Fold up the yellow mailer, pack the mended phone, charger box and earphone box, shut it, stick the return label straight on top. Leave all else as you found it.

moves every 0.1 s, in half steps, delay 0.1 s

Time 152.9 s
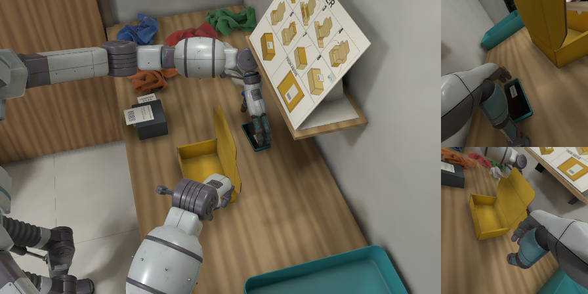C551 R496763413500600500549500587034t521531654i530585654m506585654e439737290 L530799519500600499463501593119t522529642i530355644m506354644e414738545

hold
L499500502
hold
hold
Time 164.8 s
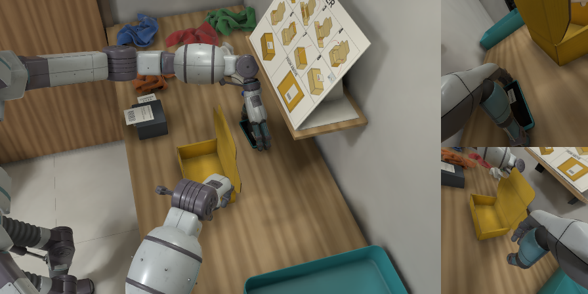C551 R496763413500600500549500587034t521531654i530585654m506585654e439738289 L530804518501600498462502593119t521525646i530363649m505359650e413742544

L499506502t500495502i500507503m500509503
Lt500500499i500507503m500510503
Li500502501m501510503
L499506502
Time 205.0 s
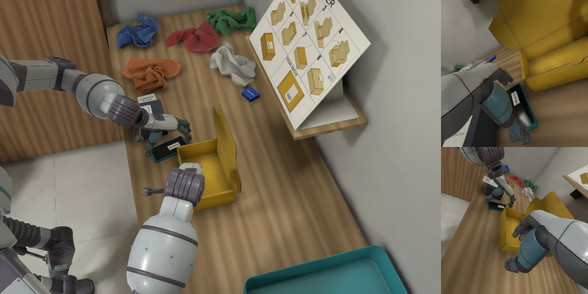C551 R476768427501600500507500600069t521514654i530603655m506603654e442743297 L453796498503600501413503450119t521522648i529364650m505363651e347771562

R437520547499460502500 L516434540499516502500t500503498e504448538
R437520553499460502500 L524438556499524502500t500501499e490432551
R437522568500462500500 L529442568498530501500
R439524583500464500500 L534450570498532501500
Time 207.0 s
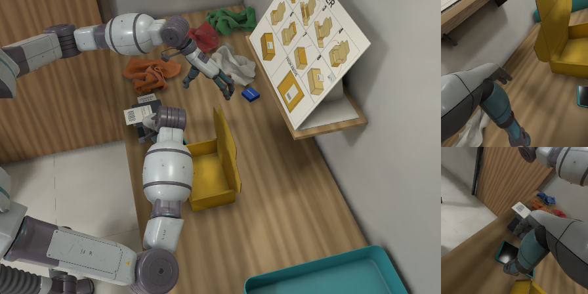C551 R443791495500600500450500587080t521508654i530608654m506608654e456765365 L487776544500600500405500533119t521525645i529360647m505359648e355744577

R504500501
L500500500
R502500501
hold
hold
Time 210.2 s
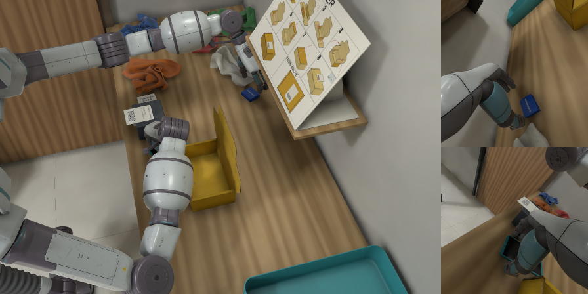C551 R443801495499600503448497585076t521507653i530604654m506604655e453769363 L531786569515598512437500578080t521492653i530392654m506392654e403738556

Ri500495500m500495500
Rt501500500i500499500m500499500
Rt501503500i500499500m500499499
Rt501505500i500497500m500498499
Rt501507500i500496500m500497500
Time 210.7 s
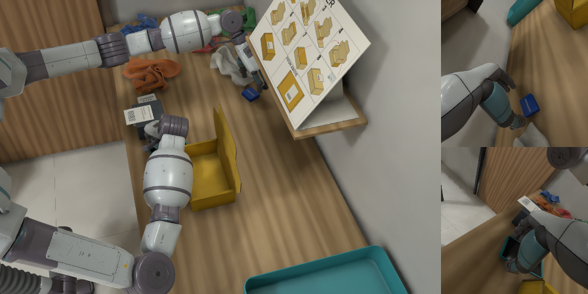C551 R443801495500600501448499585063t521514653i530597655m506597654e454769365 L531786570515598512437500578080t521492653i530392654m506392654e403738556

Ri500496500m500497500
Ri500496500
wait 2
R481506486
R459504474500502500500e492508469
R445504466500504500500e489512459
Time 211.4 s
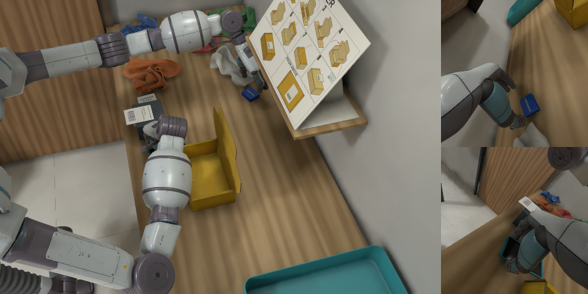C551 R441801494499600501448499585062t520514653i530596655m506596655e453769364 L531787570515598512437500578080t521492653i530392654m506392654e403738556

R442504463502506501500
R441504465500508500500
R441504465499508502500
R441504467499508502500
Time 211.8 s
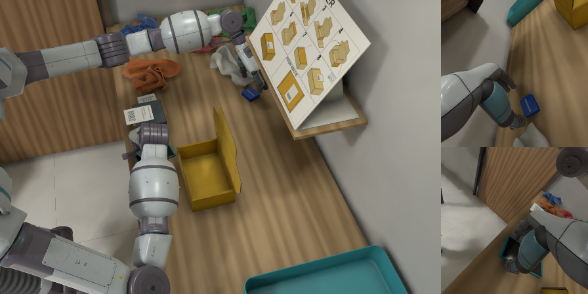C551 R429801487500600501452499588061t521514653i530596655m506596655e450772356 L531786570515598512437500578080t521492653i530392654m506392654e403738556

R443504467499506502500
R450504471500504500500
R457502476
R462502481
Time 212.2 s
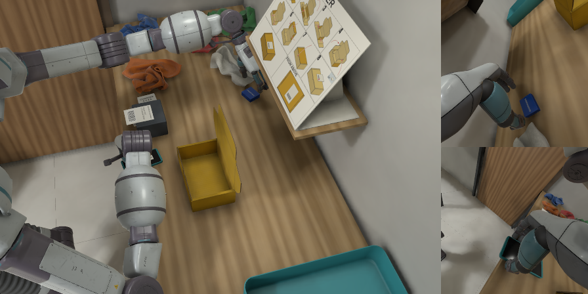C551 R419801481500600501455499589061t520514653i530596655m506596655e447775350 L531786570515598512437500578080t521492653i530392654m506392654e403738556

R467502485
R478502490
hold
hold
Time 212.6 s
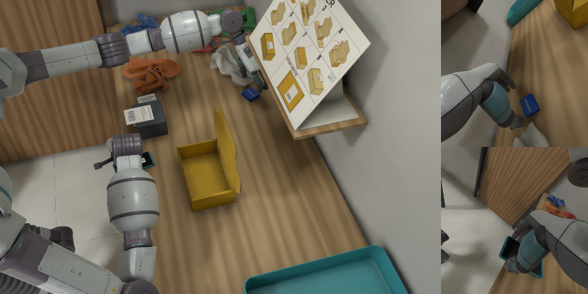C551 R413801478500600501455499590061t521514653i530596655m506596655e445777348 L531786570515598512437500578080t521492653i530392654m506392654e403738556

hold
R495502496
R491500495
R491500495
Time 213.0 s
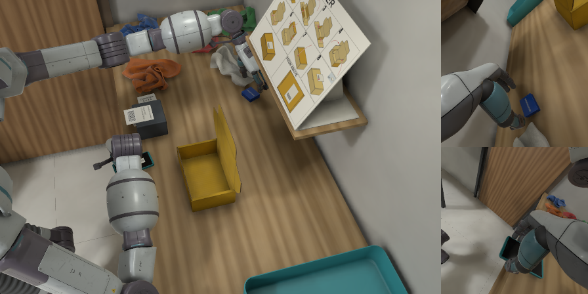C551 R412801478500600501455499590061t521514653i530596655m506596655e444777348 L531787570515598512437500578080t521492653i530392654m506392654e403738556

hold
R500502500
hold
Rt501506500
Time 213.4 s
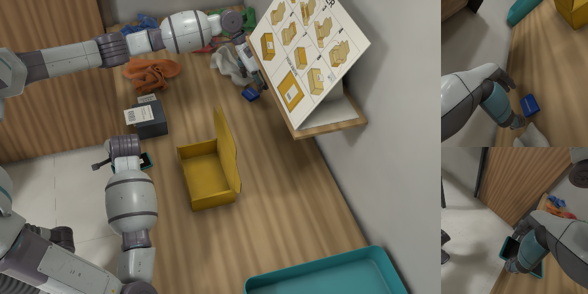C551 R411801477500600501455499590061t521514653i530596655m506596655e444777347 L531787570515598512437500578080t521492653i530392654m506392654e403738556

Rt500502500i500499500m500499500
Rt500499500i500501500m500501500
R501502498
Rt500499500i500501500m500501500
Rt500499500i500501500m500501500
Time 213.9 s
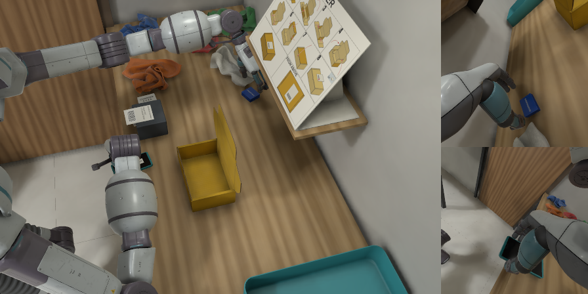C551 R412801477500600501455499590064t521513653i530597655m506597655e444777347 L531787570515598512437500578080t521492653i530392654m506392654e403738556

R500500500t500496500i500503500m500503500
Rt500496500i500505500m500505500
Ri500505500m500505500
Rt500501500i500504500m500504500
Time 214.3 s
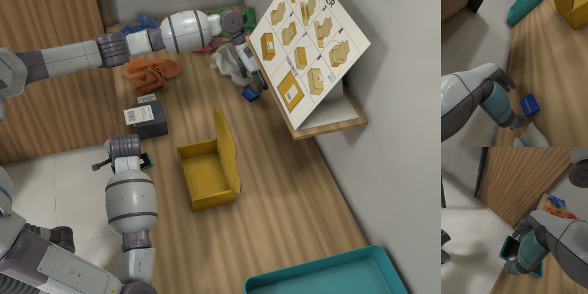C551 R412801477500600501455499590071t521509653i530601655m506601655e444777347 L531787570515598512437500578080t521492653i530392654m506392654e403738556

Rt500502500
Rt500503500
R501502498
R503506497
R503510497
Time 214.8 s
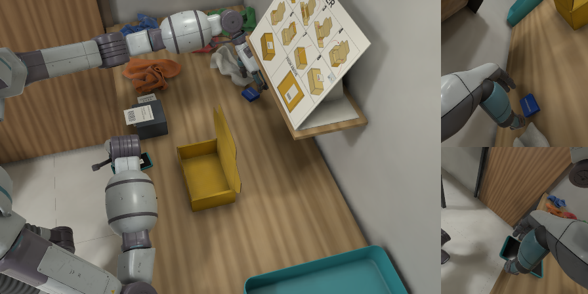C551 R412801477500600501455499590072t521512653i530604655m506604655e444777347 L531787570515598512437500578080t521492653i530392654m506392654e403738556

R501508498
hold
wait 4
R500498500
hold
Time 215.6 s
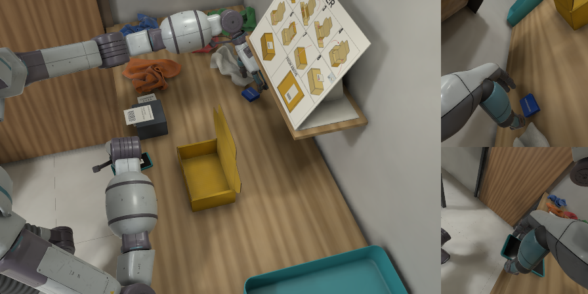C551 R412802477500600501455499590072t521512653i530604655m506604655e443777346 L531787570515598512437500578080t521492653i530392654m506392654e403738556

hold
hold
Rt500503500i500497500m500496500
R500502500t500505500i500496500m500495500
Rt500505500m500495500
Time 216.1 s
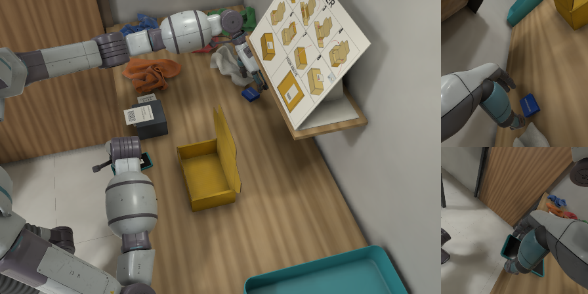C551 R412802477500600501455499590069t521513653i530602655m506602655e444777346 L531787570515598512437500578080t521492653i530392654m506392654e403738556

Rt500504500i500495500m500495500
Rt500499500i500495500m500499500
Rt500499500i500499500
Rt501510499i500495499m500497499
Rt501522497i500489498m500493498
Rt502528496i500485498m500491498
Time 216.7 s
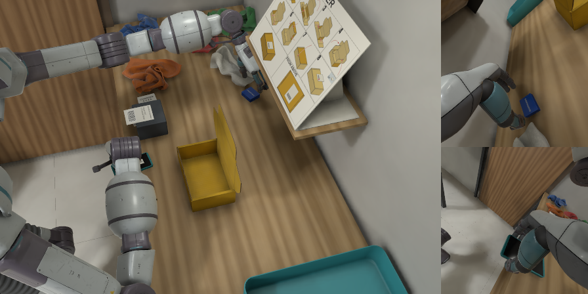C551 R412802477500600501455499590062t522516653i530598655m506598655e443777346 L531787570515598512437500578080t521492653i530392654m506392654e403738556

hold
Rt502527496i499483498m500489498
Ri499482497
hold
hold
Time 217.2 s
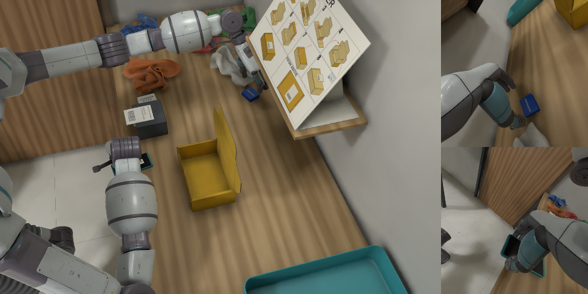C551 R412802477500600501455499590060t522517653i530597655m505598654e443777346 L531787570515598512437500578080t521492653i530392654m506392654e403738556

R500494500
R500486500
R500482500
R500482500
R498482499
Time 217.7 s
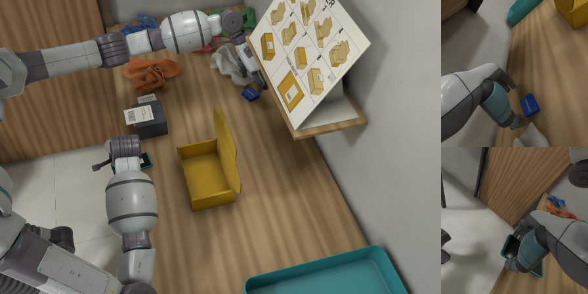C551 R412800477500600501455499590060t522517653i529597654m505598655e444777347 L531787570515598512437500578080t521492653i530392654m506392654e403738556

R498482499
R500488500
hold
Rt501528496
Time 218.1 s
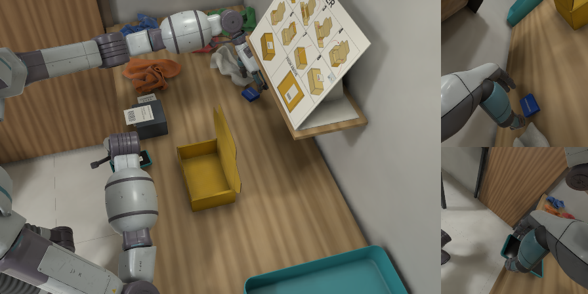C551 R412797476500600501455499590060t522517653i529597654m505597655e445776347 L531787570515598512437500578080t521492653i530392654m506392654e403738556

hold
R502492501500502500500
R513458497500512500500
R528424495500524500500
R540422492500532500500 L500500500
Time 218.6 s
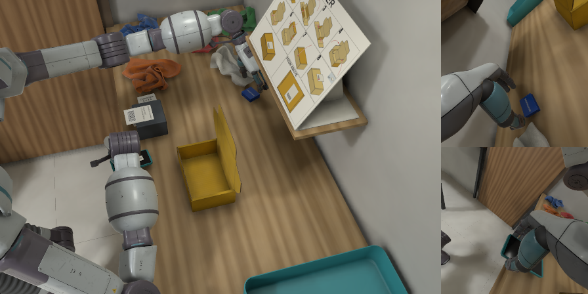C551 R413794476499600501459499591060t521517653i529597654m505598655e446775348 L531787570515598512437500578080t521492653i530392654m506392654e403738556

R541444493500536500500
R543464493501538498500
R545476494501538498500
R546484492501536498500
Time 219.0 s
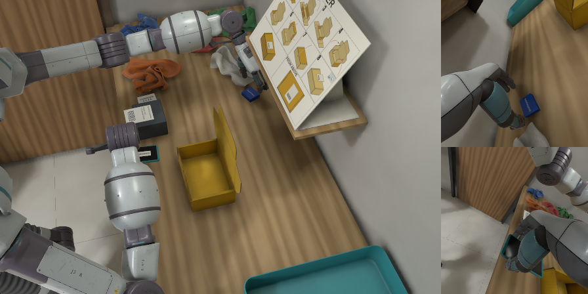C551 R421781475499600501483499598060t521517653i529597654m505598655e449772347 L531787570515598512437500578080t521492653i530392654m506392654e403738556

R545488494501536498500
R545490494500536500500
R545492494500538500500
R545492494501538498500
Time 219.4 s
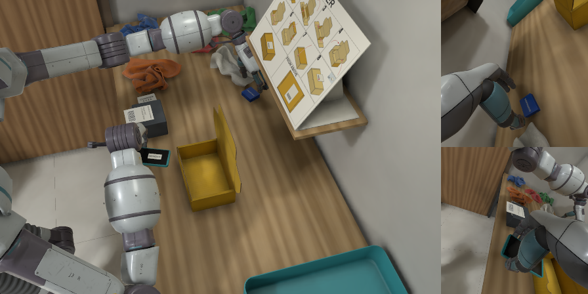C551 R431778474499600501509499600060t521517653i529597654m505598655e448772345 L531787570515598512437500578080t521492653i530392654m506392654e403738556

R545492496501536498500t500528495i500483498e501500502
R547492496499536498500e503498505
R549494497499538498500e501500511
R548496499501538498500
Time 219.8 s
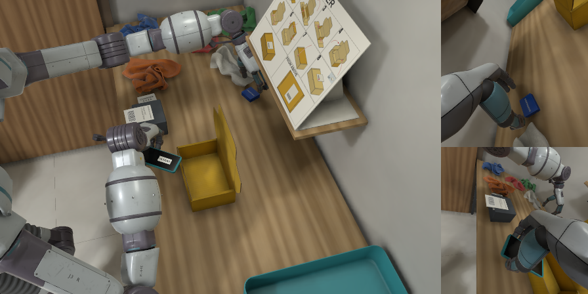C551 R441777473500600501536499593060t520517653i530597655m505598655e448772345 L531787570515598512437500578080t521492653i530392654m506392654e403738556

R548498499501536498500
R552498500499536498500
R556500501499538498500
R557502504499538498500
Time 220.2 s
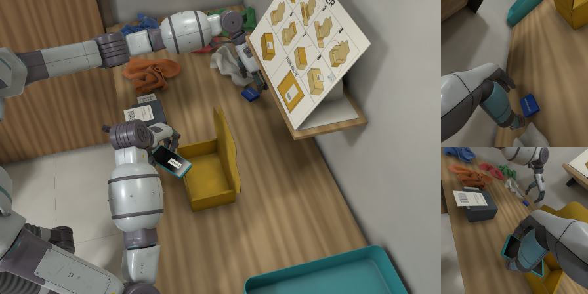C551 R452776472500600502560499580060t520517653i530597655m505598655e447774347 L531787570515598512437500578080t521492653i530392654m506392654e403738556

R557502504498536499500
R557502504498536499500
R557504504501538498500e507498527
R557504504501538498500t503528495
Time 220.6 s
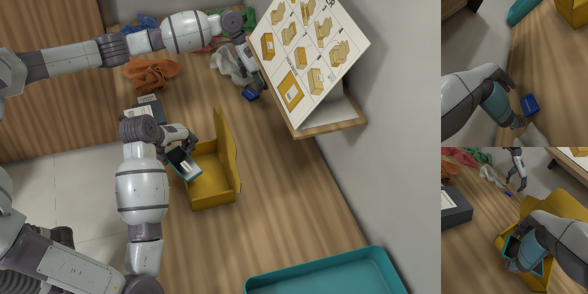C551 R464777473500600501579499561060t520517653i530597655m505598655e447775353 L531787570515598512437500578080t521492653i530392654m506392654e403738556

R557504504499536498500
R557504504499536498500
R553504504499534498500
R534502503499522498500
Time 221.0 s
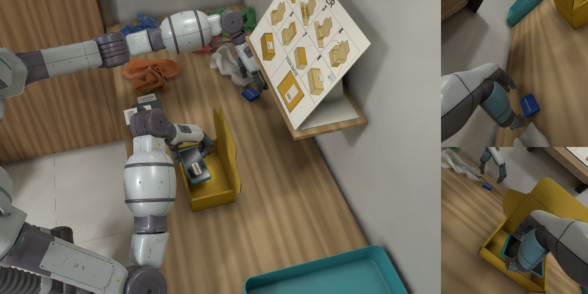C551 R476778474501600501593499537060t521517653i530597655m505598655e448775359 L531787570515598512437500578080t521492653i530392654m506392654e403738556

hold
hold
hold
hold
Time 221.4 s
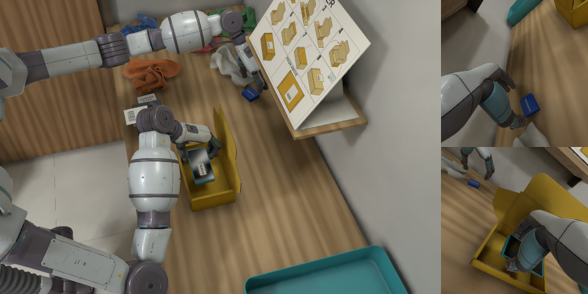C551 R480778474502600500596498528060t521517653i530597655m505598655e448775362 L531787570515598512437500578080t521492653i530392654m506392654e403738556

R504528499504500501500
R509556498510500503500e475524470
R509570498e472526467
R505562497504500501500e476520475
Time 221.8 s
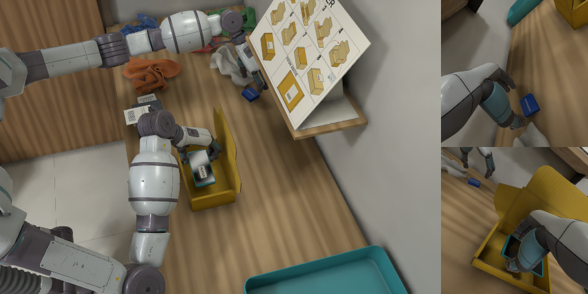C551 R481784474501600503596499528060t521517653i530597655m505598655e446777359 L531787570515598512437500578080t521492653i530392654m506392654e403738556

R500558500e478518481
R500554500e482518484
R500542500e484514489
R500530500e490508493
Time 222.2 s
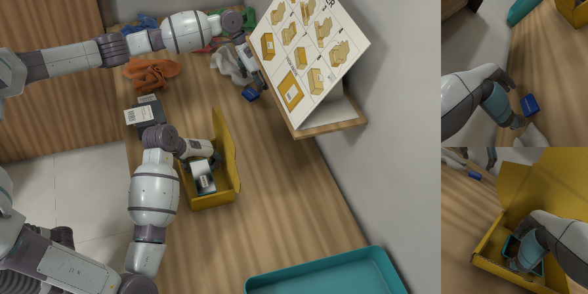C551 R482796474500600505596499528060t521517653i530597655m505598655e441781355 L531787570515598512437500578080t521492653i530392654m506392654e403738556

R500514500
hold
hold
Rt501521497i500487498m501492498
Rt500507500i500496500m500497500
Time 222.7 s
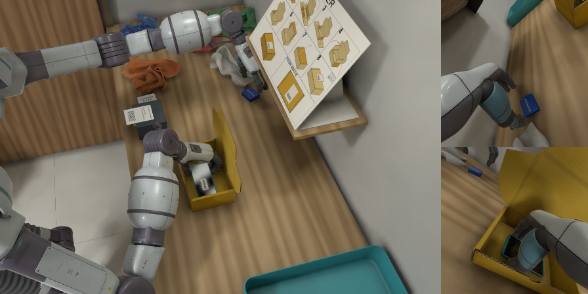C551 R482800474500600505596499528060t521517653i530598655m506598655e440782354 L531787570515598512437500578080t521492653i530392654m506392654e403738555

Rt500499500i500501500m500501500
hold
Ri500501500m500501500
Rt500499500i500501500m500502500
Rt500497500i500503500m500504500
Rt500496500i500503500m500505500
Ri500502500m500506500
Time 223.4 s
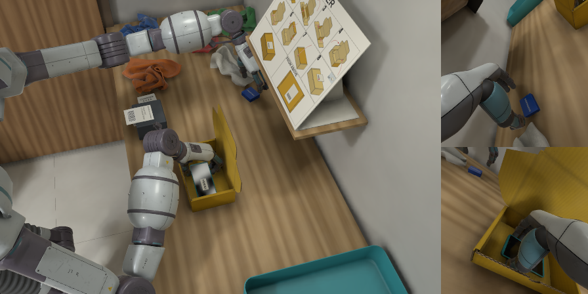C551 R482800474500600505596499528064t521515653i530600655m506599655e440782354 L531787570515598512437500578080t521492653i530392654m506392654e403738555

Rt500495500
Rm499505500
Rt500494500m499505500
Rt500494499m499505500
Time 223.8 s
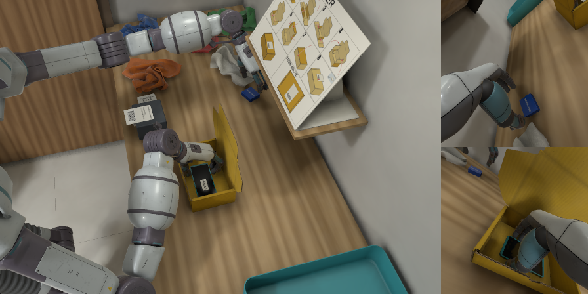C551 R482800474500600505596499528066t521515654i530602655m506601655e440782354 L531787570515598512437500578080t521492653i530392654m506392654e403738555

Rt500494499m500505500
Rt500493499m500506500
hold
Rt500503500i500497499m500498500
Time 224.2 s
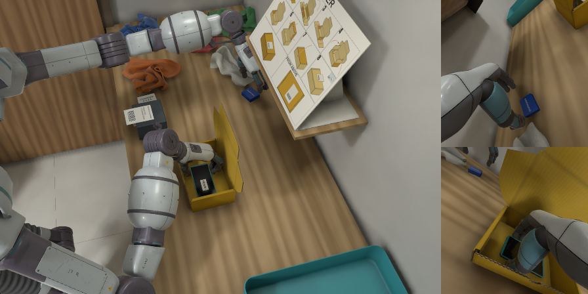C551 R482800474500600505596499528068t521514653i530602655m505601654e440782354 L531787570515598512437500578080t521492653i530392654m506392654e403738555

Rt500506500i500496499m500496500
Ri500495500m500495500
R500502500t501503500i500499500m501500500
R500498500
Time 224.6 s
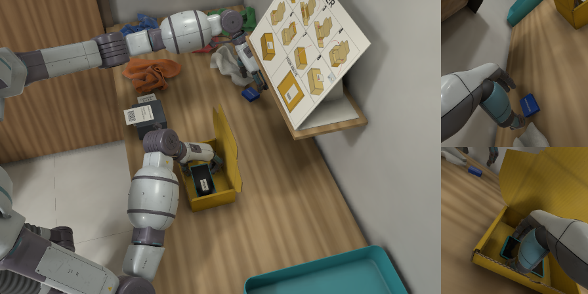C551 R482800474500600505596499528063t521516653i530599654m505599654e440782354 L531787570515598512437500578080t521492653i530392654m506392654e403738556

R500490500m500501500
R500476500
R500464500t500502500i500498500m500499500
R498450499t500502500
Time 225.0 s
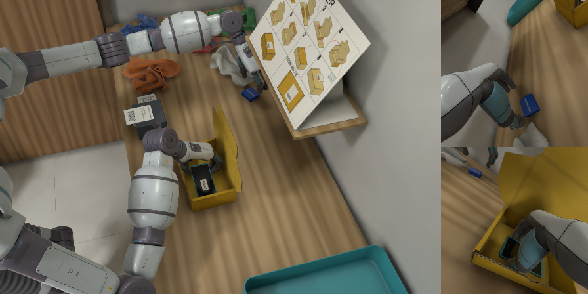C551 R482798474500600505596499528061t522518653i530599654m506600654e441782355 L531787570515598512437500578080t521492653i530392654m506392654e403738556

R496430499m500498500e525478515
R497432495500498500500i500499500e526476509
R499464496t500501500
Rt500499500i500500501
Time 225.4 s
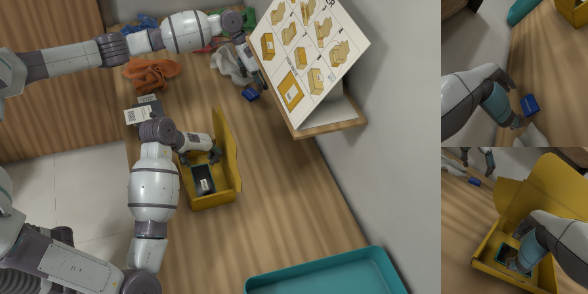C551 R481785474500600505596498529058t522519653i530597654m506598654e445778357 L531787570515598512437500578080t521492653i530392654m506392654e403738556

Rt500501500i500499500
R500500500t500502500m500499500
R498482485498492499500t499500500i500500499
R494456461498480499500i500500501m500499500 L499498498
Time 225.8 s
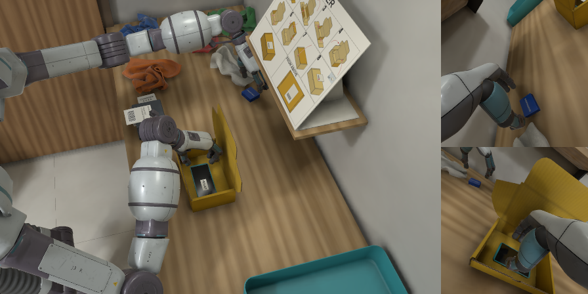C551 R481784473500600505596499529056t522520653i530596654m506597654e445778357 L531787570515598512437500578080t521492653i530392654m506392654e403738556

R496448441496470499500t500499500i500500501
R496458432496466501500
R499468429496462501500 L501510498
R503474430498462501500e502462405 L498522499
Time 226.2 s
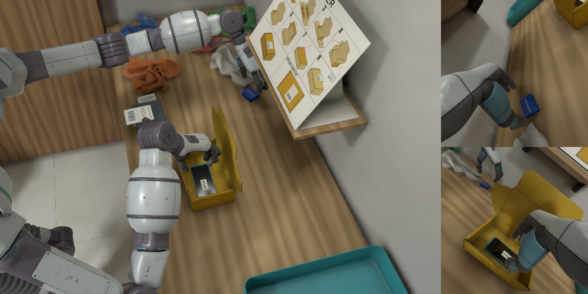C551 R480775461500600502587499549056t521520653i530596655m506597654e448773345 L531786569515598512437500578080t521492653i530392654m506392654e403738556

R507478429498462501500 L498530499
R509482430498462499500 L498530499
R514486429498462499500 L499528498
R518490428499462502500 L496528499500502500500
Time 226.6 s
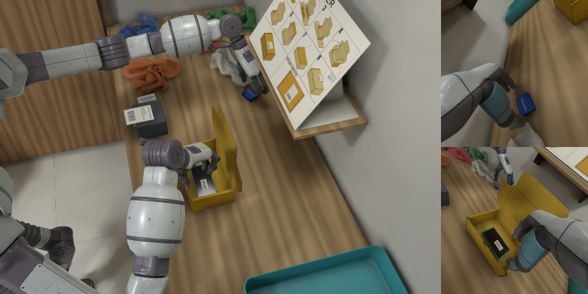C551 R482771446501600500570499571056t522520653i530596655m506597654e447765326 L530792569515598512437500578080t521492653i530392654m506392654e403740555

R522490429499462502500 L498524499
R524494430499462502500 L498522499
R524496428499462502500 L500518500
R524496428501462502500 L499514502
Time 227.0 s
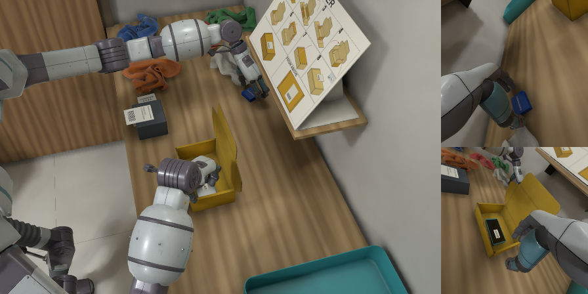C551 R486769432501600499548500588056t522520653i530596655m506597654e443757309 L530797569515598512438500578080t521492653i530392654m506392654e403742554

R524496428501464502500 L500510500
R522496429499464502500 L500510500
R522496429500462500500 L500512500
R523496432500462500500 L500512500
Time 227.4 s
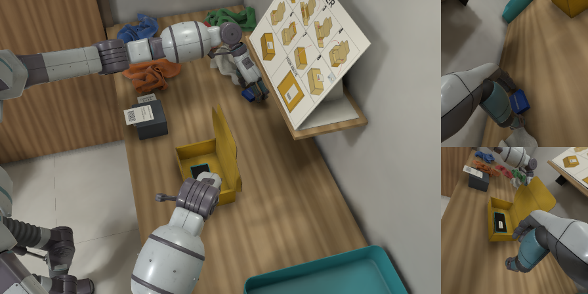C551 R490768417500600500522500598056t522520653i530596655m506597654e438750297 L530800569515598512438500578080t521492653i530392654m506392654e403743553

R518498451499474502500
R508498477
hold
hold
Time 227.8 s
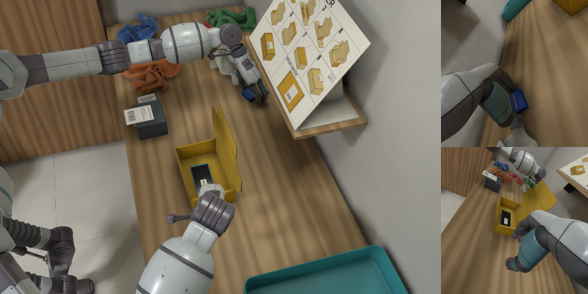C551 R493767408500600500507500600056t522520653i530596655m506597654e436746292 L530801569515598512438500578080t521492653i530392654m506392654e403743553

hold
hold
hold
L499498498
hold
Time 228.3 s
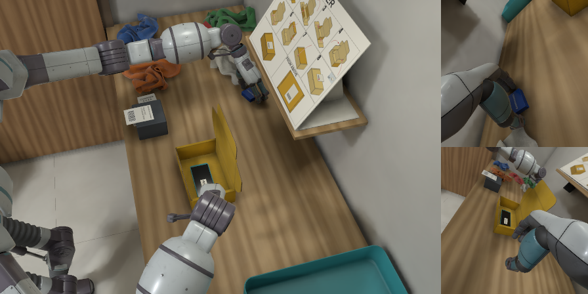C551 R493767408500600500507500600056t522520653i530596655m506597654e436746292 L530801569515598512438500578080t521492653i530392654m506392654e403743553

hold
L500500500
hold
Lt500497500i500503500m500502500
Lt500494500i500506500m500505500
Lt500494500i500506500
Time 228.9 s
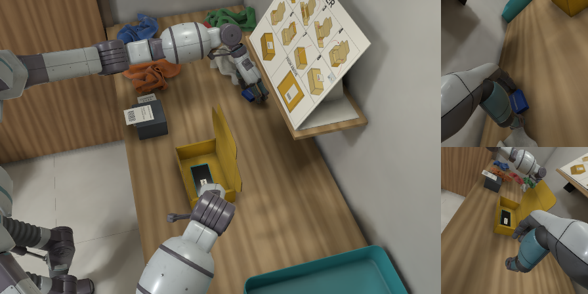C551 R493767408500600500507500600056t522520653i530596655m506597654e436746292 L530801569515598512438500578077t521491653i530394654m506393654e402744553

Lt500494500i500506500m500505500
Lt500495500i500505500m500505500
Lt500496500i500505500m500505500
Lt500496500i500505500m500505500
